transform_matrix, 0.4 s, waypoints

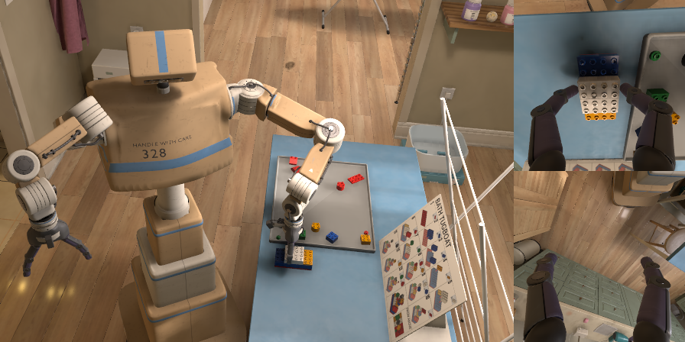R 407 -394 367, 0 0 -100, 0 100 0, 126, tips 0 -74 146, 0 74 147. L 353 312 49, 0 1 -100, -88 48 0, 63, tips 0 40 145, 0 -40 146. Base. Camera 1354 -311 1431, -68 33 -66, 40 92 5
right matrix: -1.000 -0.001 -0.001 0.407 -0.001 1.000 0.000 -0.394 0.001 0.000 -1.000 0.367; gripper: 0.126; thumb: 0.000 -0.074 0.146; index: 0.000 0.074 0.147
left matrix: -0.477 -0.879 0.004 0.353 -0.879 0.477 0.006 0.312 -0.007 -0.001 -1.000 0.049; gripper: 0.063; thumb: 0.000 0.040 0.145; index: 0.000 -0.040 0.146
base: 0.000 0.000 0.000

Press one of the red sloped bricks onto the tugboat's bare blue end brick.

right matrix: -1.000 0.000 -0.001 0.406 0.000 1.000 0.000 -0.394 0.001 0.000 -1.000 0.367
left matrix: -0.477 -0.879 0.003 0.352 -0.879 0.477 0.006 0.312 -0.007 0.000 -1.000 0.087; gripper: 0.071; thumb: 0.000 0.043 0.146; index: 0.000 -0.044 0.147
